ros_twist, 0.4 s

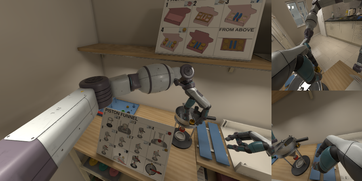R 518 -446 175, 27 71 -65, 93 -36 0, 10, tips 21 37 153, 23 80 154, 8 54 93. L 567 -251 269, -23 11 -97, 51 86 -2, 16, tips 23 -31 153, 23 -80 155, 9 -55 80. Base. Camera 139 9 695, 85 9 -52, 10 -99 0

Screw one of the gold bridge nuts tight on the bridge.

right_twist: {linear: {x: 0.000, y: 0.000, z: 0.000}, angular: {x: 0.00, y: 0.00, z: 0.00}}
right_gripper: {position: 0.010}
right_thumb: {thumb_x: 0.000, thumb_y: 0.000, thumb_z: 0.000}
right_index: {index_x: 0.000, index_y: 0.000, index_z: 0.000}
right_middle: {middle_x: 0.000, middle_y: 0.000, middle_z: 0.000}
left_twist: {linear: {x: 0.002, y: -0.001, z: 0.000}, angular: {x: 0.00, y: 0.00, z: 0.22}}
left_gripper: {position: 0.014}
left_thumb: {thumb_x: 0.000, thumb_y: -0.003, thumb_z: 0.000}
left_index: {index_x: 0.000, index_y: 0.000, index_z: 0.000}
left_middle: {middle_x: 0.000, middle_y: -0.002, middle_z: 0.018}
cmd_vel: {linear: {x: 0.000, y: 0.000}, angular: {z: 0.000}}
